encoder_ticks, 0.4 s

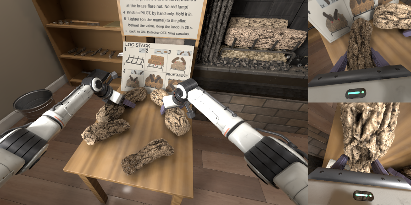R joints 62 1 -53 47 38 -64 15, 702 -21 481, 46 19 -87, -37 93 0, 76. L joints 57 21 -39 46 59 -55 -26, 742 218 483, 54 -32 -78, -52 -86 0, 81. Torso joints 14. Base. Head 6 40. Camera 155 8 992, 76 8 -64, 10 -100 0
2750,2060,1441,2588,2481,1315,2219,76,2695,2288,1602,2575,2714,1417,1757,81,14,0,0,2048,2112,2505

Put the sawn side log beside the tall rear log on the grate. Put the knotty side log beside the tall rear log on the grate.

2765,2075,1451,2634,2484,1270,2230,66,2708,2305,1604,2626,2704,1379,1794,71,14,0,0,2048,2113,2504
